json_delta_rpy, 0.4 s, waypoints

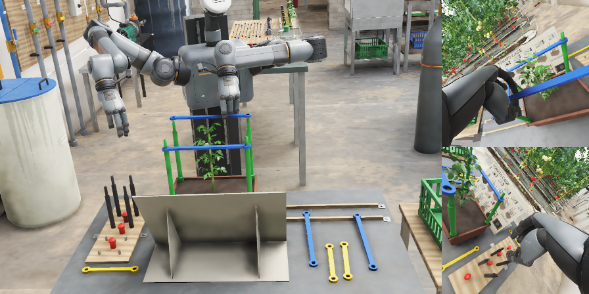R 496 -410 345, -2 1 -100, 99 17 -2, 29, tips 17 24 123, 26 70 125, 6 70 124, -13 40 67. L 537 -67 347, 4 -4 -100, -100 8 -4, 2, tips 17 -32 107, 25 -57 109, 6 -45 63, -14 -43 57. Base. Camera 2014 -355 910, -90 16 -40, 21 97 -8

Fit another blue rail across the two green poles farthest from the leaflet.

{"right": {"position": {"x": -0.1, "y": 0.0, "z": 0.2}, "grip": 0.31, "thumb": {"thumb_x": 0.0, "thumb_y": -0.8, "thumb_z": 0.1}, "index": {"index_x": -0.1, "index_y": 0.3, "index_z": -0.4}, "ring": {"ring_x": -0.2, "ring_y": 0.1, "ring_z": -0.2}}, "left": {"position": {"x": -0.7, "y": -0.4, "z": -2.5}, "rotation": {"roll": -0.9, "pitch": -1.0, "yaw": 1.3}, "grip": 0.00, "thumb": {"thumb_x": 2.3, "thumb_y": -12.5, "thumb_z": -5.6}, "index": {"index_x": -1.0, "index_y": 12.1, "index_z": -7.6}, "middle": {"middle_x": 0.0, "middle_y": -0.1, "middle_z": 0.0}, "ring": {"ring_x": 0.1, "ring_y": 0.0, "ring_z": -0.1}}, "base": {"forward": -0.1, "left": 0.0, "turn_left": 0.0}}
